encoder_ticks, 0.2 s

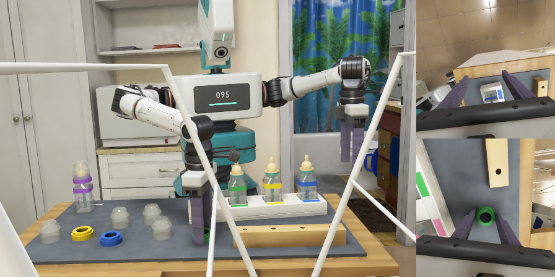R joints 96 20 -110 56 -75 79 -26, 603 -183 884, 0 0 -100, 86 -50 0, 55. L joints 110 40 -104 80 105 -92 -68, 535 260 1002, 0 0 -100, 96 -26 0, 90. Torso joints 344. Base. Camera 1483 -352 1285, -96 21 -18, 22 97 -5
3145,2278,799,2687,1197,2947,1749,55,3296,2506,861,2953,3241,1006,1278,90,344,0,0,2048

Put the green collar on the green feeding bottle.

3145,2278,799,2687,1196,2947,1749,49,3296,2506,861,2953,3241,1006,1278,90,344,0,0,2048
